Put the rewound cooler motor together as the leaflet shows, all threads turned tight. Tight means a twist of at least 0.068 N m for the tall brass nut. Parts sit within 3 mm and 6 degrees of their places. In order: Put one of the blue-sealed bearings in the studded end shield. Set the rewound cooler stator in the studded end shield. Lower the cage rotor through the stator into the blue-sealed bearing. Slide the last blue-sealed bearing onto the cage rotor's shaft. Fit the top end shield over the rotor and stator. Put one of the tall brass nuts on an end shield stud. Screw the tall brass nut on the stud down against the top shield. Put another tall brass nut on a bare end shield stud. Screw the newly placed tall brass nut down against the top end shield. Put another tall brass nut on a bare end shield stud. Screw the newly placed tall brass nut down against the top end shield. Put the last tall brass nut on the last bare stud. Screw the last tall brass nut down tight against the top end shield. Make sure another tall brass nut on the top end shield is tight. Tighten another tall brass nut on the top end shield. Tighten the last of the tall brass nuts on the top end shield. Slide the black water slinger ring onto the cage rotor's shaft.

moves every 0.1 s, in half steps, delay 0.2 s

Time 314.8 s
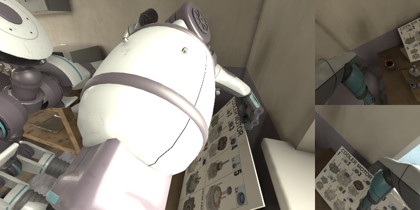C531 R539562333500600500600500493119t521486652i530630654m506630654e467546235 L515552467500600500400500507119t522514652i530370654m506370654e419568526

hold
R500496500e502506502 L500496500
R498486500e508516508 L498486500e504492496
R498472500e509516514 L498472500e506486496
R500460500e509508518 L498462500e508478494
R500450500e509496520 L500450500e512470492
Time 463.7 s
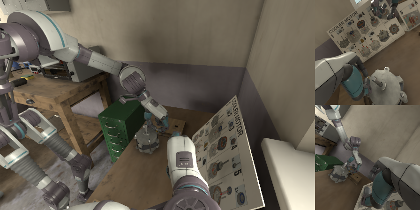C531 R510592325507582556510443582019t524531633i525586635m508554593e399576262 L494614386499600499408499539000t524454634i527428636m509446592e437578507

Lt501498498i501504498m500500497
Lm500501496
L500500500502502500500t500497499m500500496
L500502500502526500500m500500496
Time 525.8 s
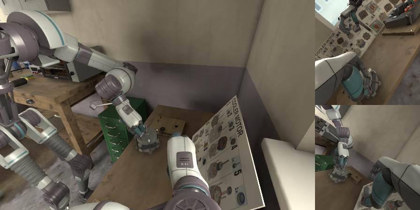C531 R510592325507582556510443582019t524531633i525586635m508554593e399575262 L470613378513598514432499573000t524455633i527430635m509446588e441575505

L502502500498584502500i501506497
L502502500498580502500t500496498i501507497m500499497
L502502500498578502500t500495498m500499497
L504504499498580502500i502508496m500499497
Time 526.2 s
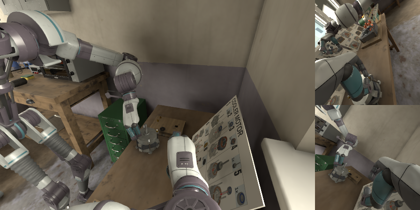C531 R510592325507582556510443582019t524531633i525586635m508554593e399575262 L470613377519598503489499599000t524454633i527430635m509446584e443561514

L504504499500582502500
L504504499500584502500m500500498
L502504500500572502500t500497499i500505498m500500499e536500454
L504504501500544502500t500499500i500501500m500500501
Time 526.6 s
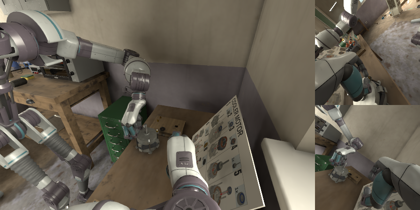C531 R510592325507582556510443582019t524531633i525586635m508554593e399575262 L470613376517598492544500590000t524454633i528430635m509444580e448556511

L504504501502512502500t500501500i500499500
L505502503502484502500i500499500
L503502504502462500500t500502500i500499500
L501502504500440500500t500502500
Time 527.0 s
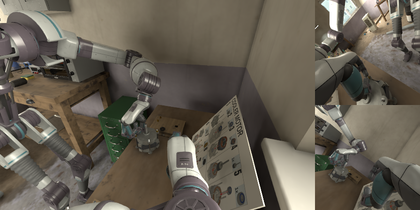C531 R510592325507582556510443582019t524531633i525586635m508554593e399576262 L470613376513598487571500570000t524454633i528429635m509444580e452556505

L500502502500426500500t500503500i499498500
L500502502500422500500i499497500
L500500502498422498500
L498498502498422498500m500500501
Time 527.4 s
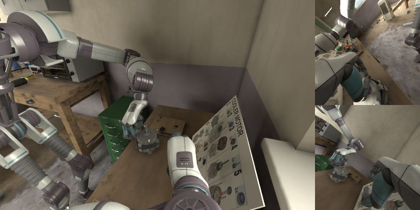C531 R510592325507582556510443582019t524531633i525586635m508554593e399576262 L470614377516598494541499591000t524456633i527427635m509444581e448556511

L498498502498422498500t500501500m500501506
L498498500500418498500m500500507e486542488
L498498498500414498500t500501501m500500507
L498498498500408498500m500501506
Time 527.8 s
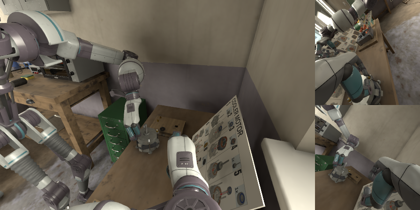C531 R510592325507582556510443582019t524531633i525586635m508554593e399576262 L471614378517598503487499599003t524458633i527425635m509445583e443560515

L498500500500396498500
L498500500502390498500m499500503e510590400
L498498498501422496500
L498498498501464496500
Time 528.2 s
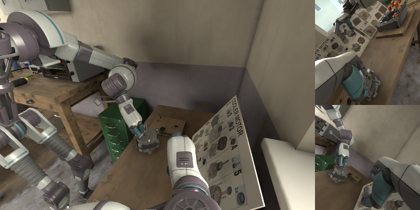C531 R510592325507582556510443582019t524531633i525586635m508554593e399575262 L470614378511599512430499572003t524459633i527424635m509446591e442573506

hold
hold
L498498502502498500500t500498500i500502500
Lt500495500i500505500
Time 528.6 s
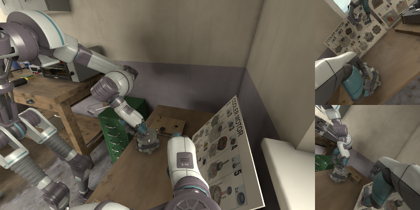C531 R510592325507582556510443582019t524531633i525586635m508554593e399575262 L469614378508598516410500543004t524459634i527424635m508445592e443581496

L498500500
L498500500500502500500t500496500i501505500
Lt500497500i501505500
Lt500496500i500500499
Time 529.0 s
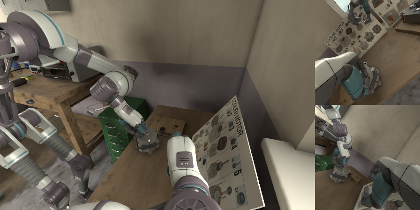C531 R510592325507582556510443582019t524531633i525586635m508554593e399575262 L469613379508598516410500543000t524455634i527428636m508445592e443581495

L500502500500514500500t500500499i500502499
L500502500500534500500t501498498i501505498m500500499
L502502500500568500500i501505498m501500497
L502504502500596502500t501497498m501500496e495418588
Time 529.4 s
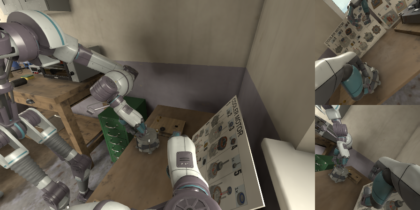C531 R510592325507582556510443582019t524531633i525586635m508554593e399575262 L469613379508598516411500546000t524453634i527429636m508445593e443580497

L500504502500602502500m500500496
L500502502498594502500t501496498i501505498m500500496
L500502502496586503500t501495498i501506498m500500496
L502502502496582503500i501507497m500500496
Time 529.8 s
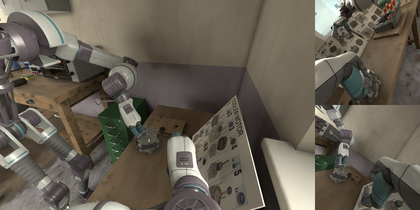C531 R510592325507582556510443582019t524531633i525586635m508554593e399576262 L470613378515598512443499582000t524454633i527429636m509445589e443567510

L502502502498578502500t501494497m500500496
L502504502500576502500
L502504502500578502500t501493496i502508496m500499497
L502504502500580502500i502509496
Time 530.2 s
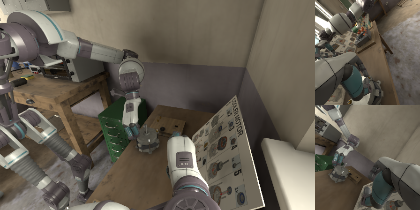C531 R510592325507582556510443582019t524531633i525586635m508554593e399576262 L470613377519598499507499600000t524454633i527429636m509445583e445556515

L502504500500582502500
L502504500500568502500t500496498i500505498e530500459
L502504502500540502500t500499500i500501500m500501501
L502504502500508500500t500501500i500499500
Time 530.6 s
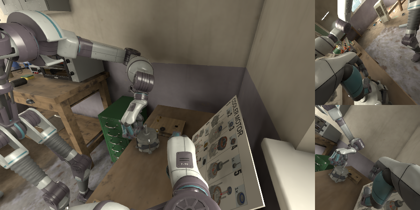C531 R510592325507582556510443582019t524531633i525586635m508554593e399576262 L470613376515598490559500581000t524454633i528429636m509444580e451554509

L503504504502480500500m500500501
L503504504502458500500t500502500i500498500
L503502504500440500500t500502500
L500502502498428500500t500504500i499496500e463512540
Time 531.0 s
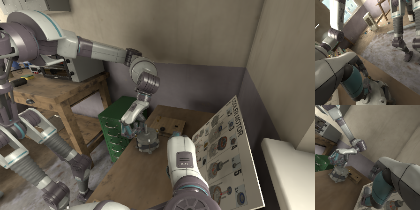C531 R510592325507582556510443582019t524531633i525586635m508554593e399575262 L470613376514598488567500574000t524454633i527428636m509445581e452554507

L500500502498422498500e459526534
L498500502500420498500
L498498502500420498500i500500499m500501505
L498498500498420498500i500501500m500500507
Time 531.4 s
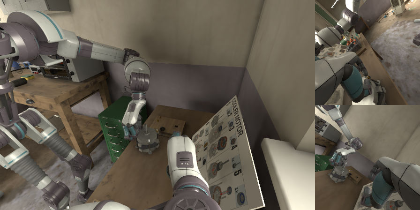C531 R510592325507582556510443582019t524531633i525586635m508554593e399575262 L470614377517598495533500594002t524457633i527425636m509445582e446556513

L498498500498416498500m500500507
L498498500500412498500m500500506
L498500502502406498500t500497500i500502500m500501505
L498498500502394498500t500495500i501505500e506586416
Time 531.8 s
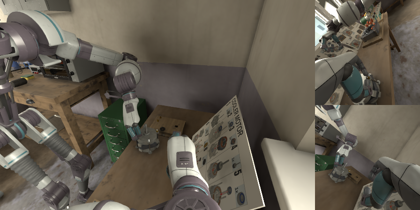C531 R510592325507582556510443582019t524531633i525586635m508554593e399575262 L470614378516599506471499596004t524459633i526424635m509445588e441564514

L498498500501394496500i501505500
L500498498501428496500t500496500i501505500
Lt500497500i500499500
L500500502t500501499i500501499
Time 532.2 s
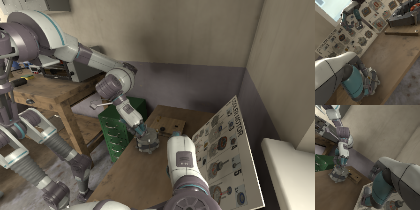C531 R510592325507582556510443582019t524531633i525586635m508554593e399575262 L469614379508599515416499554000t524455633i527428636m509446593e441580500

L500500502502504498500t501498498i500504498m500500498
L500500500500516500500m500500496
L500502500500536500500
L500502500500570500500t501497499i501504498m500500496e498438571
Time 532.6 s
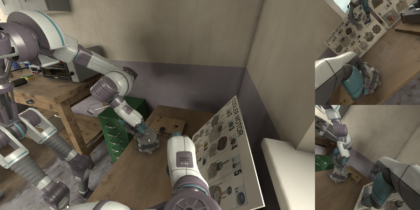C531 R510592325507582556510443582019t524531633i525586635m508554593e399575262 L469613379508598516410500544000t524454633i527429635m509446593e441583495

L500502500500596500500t501496498i501504498m500500496
L502502502498602502500t500496498i501505498m500500496
L502502502498594502500t500495498i501506497m500500496
L502502502498586502500m500500497
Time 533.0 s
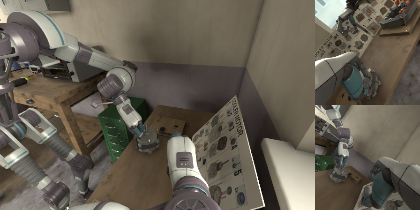C531 R510592325507582556510443582019t524531633i525586635m508554593e399576262 L470614378515598513437499578000t525454633i527430635m509446587e442573507

L502502502498582502500t500494498i501507497m500500497
L502502502498580502500i501508496m500499497
L502502500498578502500t501494497m500499497
L502502500498580502500
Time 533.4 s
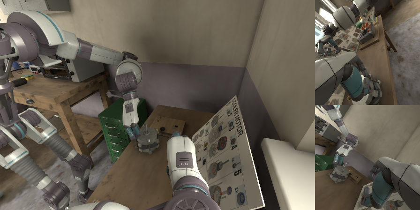C531 R510592325507582556510443582019t524531633i525586635m508554593e399576262 L470613377519598502495499600000t524454633i527429635m509446583e443560515

L502502498500582502500m500499498
L502502498500584502500i501507496
L502502498500562502500t500497499i501503499m500500499e530500457
L502502498500530502500t499500500i500499500m500501501
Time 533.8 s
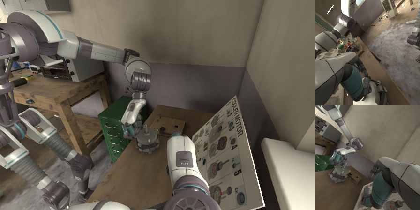C531 R510592325507582556510443582019t524531633i525586635m508554593e399576262 L470613377517598492543499590000t524454633i527429635m509445580e448556511

L502502500502498502500t500501500
L500502502502476502500
L500502502500452500500t500502500i499498500
L500500502500434500500t500503500i500497500
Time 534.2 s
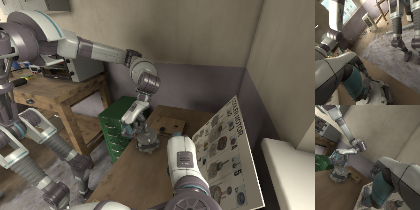C531 R510592325507582556510443582019t524531633i525586635m508554593e399575262 L470613376513598487570500571000t524454633i527429635m509445580e452556506

L500500502500424500500t500503500i500496500
L500498502498422498500
L498500500498424498500m500500503
L496498501498424498500t500501500m500500507
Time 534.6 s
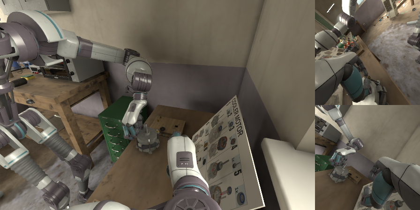C531 R510592325507582556510443582019t524531633i525586635m508554593e399575262 L470614377516599495535499594001t524457633i527426635m509445580e447555512

L498498500500422498500m500501509e484534498
L498498500500416498500i500501500m500500507
L498498500500412498500m500500505
L498500500500404498500t500497500i500503500m500500504
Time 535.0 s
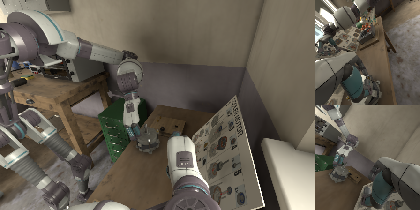C531 R510592325507582556510443582019t524531633i525586635m508554593e399575262 L470614378517599504482499598003t524458633i527424635m509446587e443560515

L498498500501394496500t500496500i500505500e509588412
L498498498501400496500i500505500
L498498498501440496500t500497501i500501500
L498500500504478497500t500497501i500499500
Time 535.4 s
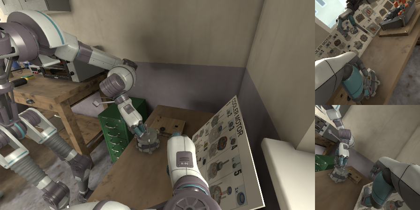C531 R510592325507582556510443582019t524531633i525586635m508554593e399575262 L470614379510599513425499566000t524456633i527427635m509446593e442574504

Lt500499499i500502499m500500499
Lt500499498i501504498m500500497
L500500500500506500500t500499498i501505498m500500496
L500500498500520500500m500500496
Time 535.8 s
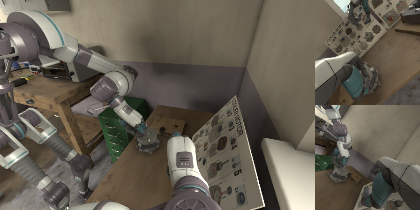C531 R510592325507582556510443582019t524531633i525586635m508554593e399575262 L469614379508598516410500543000t524454634i527428636m509446593e443581496

L500502500500542500500t501497499m500500497
L500502500500576500500m500500497e495434574
L500502500500598502500t501495498i500504499m500500497
L502502502498600502500i501505499m500500497
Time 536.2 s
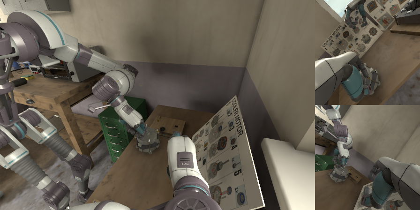C531 R510592325507582556510443582019t524531633i525586635m508554593e399575262 L469614379510598515417500556000t524455633i527430635m509446588e443578500

L502502502498592502500i501506498m500500497
L502502502498584502500t501494497m500500497
L502502500498580502500t501493497i501506497m500499497
L504502499498578502500i501507497m500499497
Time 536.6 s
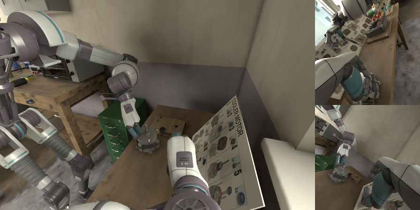C531 R510592325507582556510443582019t524531633i525586635m508554593e399576262 L470613378518598507469499595000t524455633i527430635m509446584e443563513

L504504499498578502500
L504504499498578502500
L504504499500580502500m500500498
L504504499500580502500i501506497e537498452
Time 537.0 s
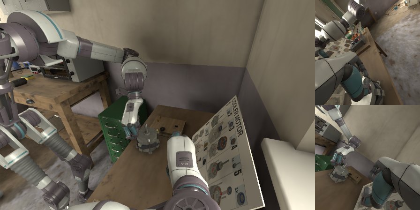C531 R510592325507582556510443582019t524531633i525586635m508554593e399576262 L470613377519598497518499598000t524455633i527430635m509445581e446555514

L504504497500560502500t501497499i501503499m500499500
Lt500501500i500500501m500500501
L504504499502498500500i500499500
L504504501502476500500t499501500
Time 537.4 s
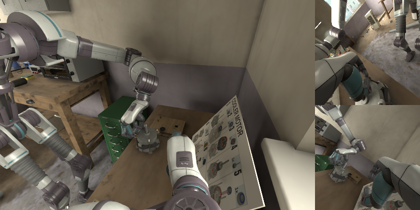C531 R510592325507582556510443582019t524531633i525586635m508554593e399576262 L469613376513598487569500572000t524455633i527430635m509444579e452554507

L502502502500452500500t500502500i500498500
L500500502500434500500t500503500i500498500
L499500504500424500500i499496500e461516538
L498498502498422500500
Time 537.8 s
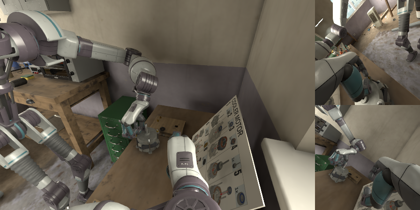C531 R510592325507582556510443582019t524531633i525586635m508554593e399576262 L470614376514598489563500578000t524456633i527429635m509445580e451554509

L498500502498422498500m500501504
L498498500500424498500m500500507
L498498500500422498500m500501509
L498498500500416498500m499500507
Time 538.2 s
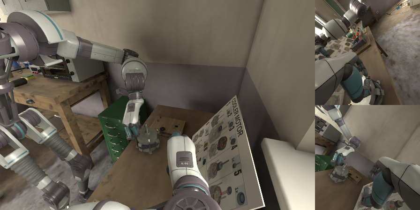C531 R510592325507582556510443582019t524531633i525586635m508554593e399575262 L470614378517598499509499600003t524458633i527425635m509445581e444557515

L498498500500412498500m499500505
L498498500500404498500t500497500i500503500m500500504
L498500500501392496500t500495500i500505500
L498500500501400496500e508586402
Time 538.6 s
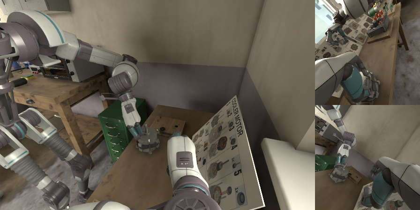C531 R510592325507582556510443582019t524531633i525586635m508554593e399575262 L470614379515599509453499588003t524459633i527425635m508446591e441567512

L498498498502438498500t500496500i500505500
Lt500501500i500501500
Lt501498498i501502498m500500498
L498502502502506498500i501503498m500501496
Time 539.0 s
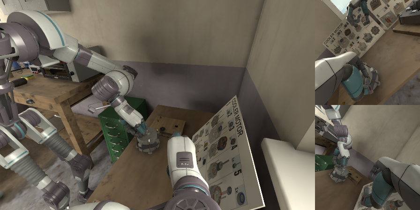C531 R510592325507582556510443582019t524531633i525586635m508554593e399575262 L469614379507599515410500544000t524455634i527429635m509446593e442582497

L500500500502520498500t501497498
L500500498502542500500t500496499i500504499m500500496
L500502498500576500500t500496498i500505498m500500496
L502502500498600502500t501495498i501505498m500500496e493414590
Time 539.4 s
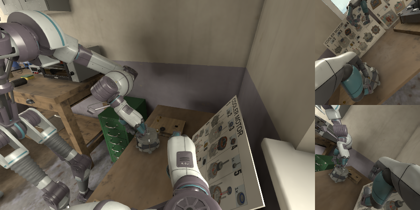C531 R510592325507582556510443582019t524531633i525586635m508554593e399575262 L469614379508598516411500546000t524455633i528429635m509446590e442581497

L502500502498600502500t501494497i501506497m500500496
L504500501498590502500t501493497
L504502499496584503500i501507497m500499497
L504502499496582503500
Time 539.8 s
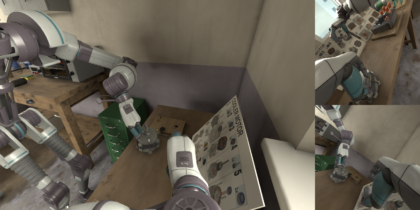C531 R510592325507582556510443582019t524531633i525586635m508554593e399575262 L470614378516598511448499585000t524455633i527430635m509446585e442567511

L504502499498580502500t501492496i501507496m500499497
L504502497500580502500
L504502497500580502500m500499498
L504502497500582502500
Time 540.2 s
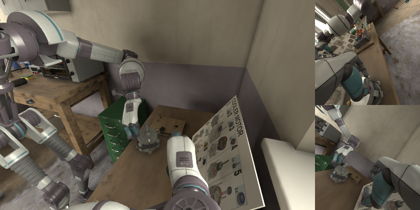C531 R510592325507582556510443582019t524531633i525586635m508554593e399575262 L470613378519598500505499600000t524455633i527430635m509445582e444557515

L504502497500580502500t500494497i501506497
L503502495500556502500t500498499i501502499
Lt500501500i500499500m500501501
L502502500502492502500
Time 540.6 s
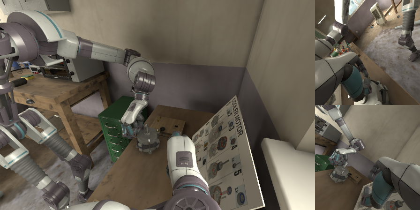C531 R510592325507582556510443582019t524531633i525586635m508554593e399575262 L470613377515598488563499577000t525455633i527430635m509444579e450556508

L500502502502472502500t500502501e492490517
L498500502500450500500t500502500i500498500
L498498502500432500500t500504500i500497500
L498498502498422500500t500503500i499497500
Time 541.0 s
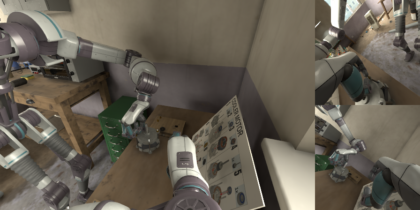C531 R510592325507582556510443582019t524531633i525586635m508554593e399575262 L470614376514598489565500576000t525456633i527429635m509445580e451555507

L498498502498422498500t500501500m500500503
L498498502498424498500m500500507
L498498500500424498500i500499500m500501508
L500500500500420498500m500500507
